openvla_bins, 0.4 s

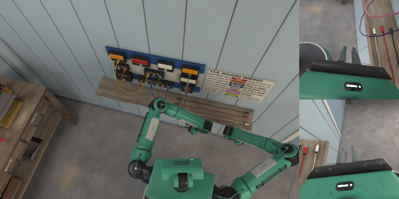R 683 292 1639, 74 37 55, -6 87 -49, 17. L 275 199 1722, -52 8 85, 46 -81 36, 17. Base. Camera 1713, -8 -44 -89

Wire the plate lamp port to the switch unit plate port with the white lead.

153 83 164 141 148 155 40 138 87 165 130 102 101 40 128 128 128
